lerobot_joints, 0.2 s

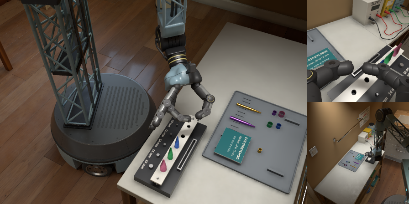R joints 54 65 10 125 22 -74 81, 467 -523 125, 32 -81 -48, -92 -39 5, 14, tips 0 -20 158, 30 125 157, 0 17 160, -30 124 157. Torso joints 665. Base. Camera 406 -1126 881, -7 66 -75, 100 10 0
{"j1.pos": 53.7, "j2.pos": 65.4, "j3.pos": 10.4, "j4.pos": 125.1, "j5.pos": 22.0, "j6.pos": -73.9, "j7.pos": 81.3, "grip.pos": 9, "thumb_x.pos": 0.0, "thumb_y.pos": -19.8, "thumb_z.pos": 158.2, "index_x.pos": 30.3, "index_y.pos": 124.7, "index_z.pos": 156.9, "middle_x.pos": 0.0, "middle_y.pos": 17.4, "middle_z.pos": 159.7, "ring_x.pos": -30.3, "ring_y.pos": 124.5, "ring_z.pos": 157.2, "t1.pos": 665.2, "forward.pos": 0.0, "left.pos": 0.0, "turn_left.pos": 0.0}

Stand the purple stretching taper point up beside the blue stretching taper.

{"j1.pos": 55.9, "j2.pos": 59.4, "j3.pos": 11.6, "j4.pos": 125.9, "j5.pos": 18.5, "j6.pos": -56.6, "j7.pos": 77.9, "grip.pos": 10, "thumb_x.pos": 0.0, "thumb_y.pos": -19.7, "thumb_z.pos": 158.3, "index_x.pos": 30.3, "index_y.pos": 125.5, "index_z.pos": 156.7, "middle_x.pos": 0.0, "middle_y.pos": 17.2, "middle_z.pos": 159.6, "ring_x.pos": -30.3, "ring_y.pos": 125.9, "ring_z.pos": 156.5, "t1.pos": 665.1, "forward.pos": 0.2, "left.pos": 0.0, "turn_left.pos": 0.0}
